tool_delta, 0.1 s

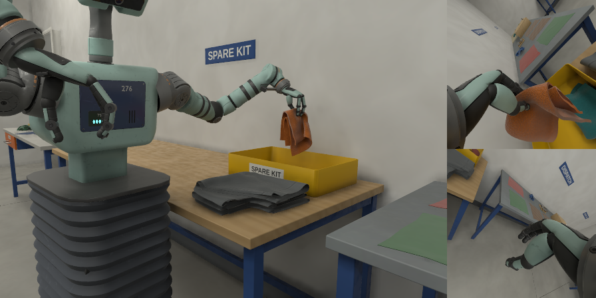R -196 47 443, 9 100 1, 99 -9 12, 47, tips 13 10 105, 18 69 105, 4 69 105. L 295 69 1293, 20 98 -4, -73 18 66, 1, tips 7 -27 104, 18 -38 104, 3 -43 107. Base. Camera 349, 0 16 99, 100 0 0

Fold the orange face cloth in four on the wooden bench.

R500500500500500500499t500500500i500500500m500500500 L521474503503504506499t508466483i496521487m502516490 B500500500
